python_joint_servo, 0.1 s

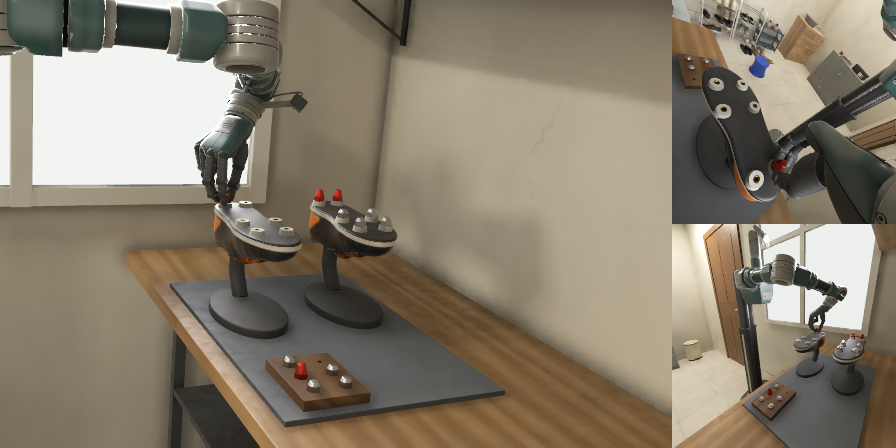R joints 90 26 -107 78 -67 105 32, 494 -124 200, 1 0 -100, -95 -31 0, 11, tips 16 33 124, 24 60 126, 6 58 125, -10 43 56, -22 42 51. Torso joints 750. Base. Camera -385 -1273 533, 69 68 -25, 72 -69 10
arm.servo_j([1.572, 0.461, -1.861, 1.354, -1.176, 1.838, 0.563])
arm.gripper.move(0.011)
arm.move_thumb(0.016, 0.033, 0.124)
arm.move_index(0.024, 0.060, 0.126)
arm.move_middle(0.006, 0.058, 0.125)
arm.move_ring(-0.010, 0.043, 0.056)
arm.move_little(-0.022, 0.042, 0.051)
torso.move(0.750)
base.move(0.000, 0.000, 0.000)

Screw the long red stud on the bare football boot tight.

arm.servo_j([1.572, 0.462, -1.861, 1.355, -1.177, 1.837, 0.563])
arm.gripper.move(0.000)
arm.move_thumb(0.019, 0.045, 0.121)
arm.move_index(0.023, 0.052, 0.123)
arm.move_middle(0.006, 0.056, 0.125)
arm.move_ring(-0.011, 0.042, 0.056)
arm.move_little(-0.021, 0.042, 0.051)
